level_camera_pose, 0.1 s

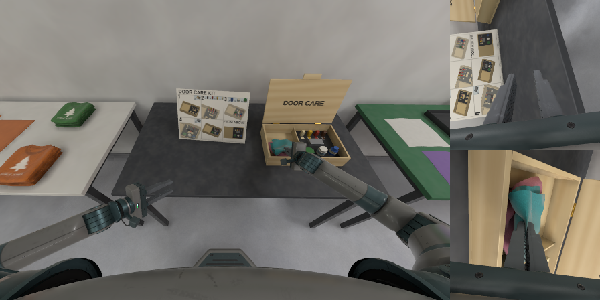R 337 690 540, 1 64 77, 1 -77 64, 3. L -246 655 307, 57 50 65, -7 82 -57, 31. Base. Head 0 52. Camera 769, 0 79 62, 100 0 0
R584673385501564577501423564003 L439664327557550565493582443031 B500500500 E500500

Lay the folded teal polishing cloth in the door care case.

R584672384501568573501427568018
